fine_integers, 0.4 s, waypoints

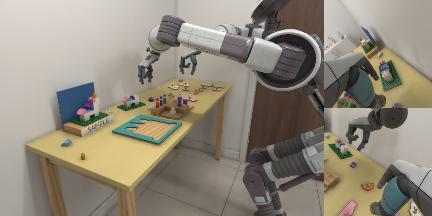R 667 -181 185, 0 5 -100, 100 9 1, 27, tips 21 25 154, 22 90 155, 9 55 93. L 863 38 148, 0 0 -100, -15 -99 0, 28, tips 21 -24 153, 22 -92 155, 9 -54 93. Base. Camera 92 1189 461, 46 -82 -34, -87 -49 -1
66651,-18121,18487,-21006,-22894,-602,2675,2121,2535,15371,2188,9045,15509,857,5457,9321,86297,3759,14841,-31282,2385,6,2846,2104,-2414,15312,2203,-9196,15477,880,-5403,9272,0,0,0

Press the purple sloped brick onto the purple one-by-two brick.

63693,-21008,17657,-18163,-25591,-99,2661,2131,2546,15373,2222,9056,15538,853,5470,9346,85781,-655,5529,-31349,-1049,33,2870,2117,-2389,15313,2199,-9203,15474,876,-5409,9233,13,-13,2
